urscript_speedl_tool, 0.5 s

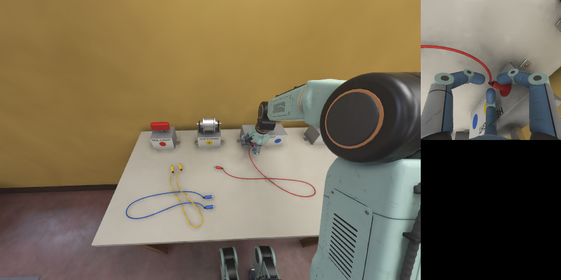R 215 542 467, -1 98 19, -4 -19 98, 24, tips 0 -20 132, 18 10 132, -18 10 132. Base. Head -2 46. Camera 582, 0 72 69, 100 0 0

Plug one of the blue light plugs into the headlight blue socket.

speedl(in_tool([0.000, -0.004, -0.005, 0.00, 0.00, 0.00]), a=5)
rq_move(211)
set_thumb([0.000, 0.000, 0.000])
set_index([0.000, 0.000, 0.000])
set_middle([0.000, 0.000, 0.000])
set_base([0.000, 0.000, 0.000])
set_head([0.00, 0.00])
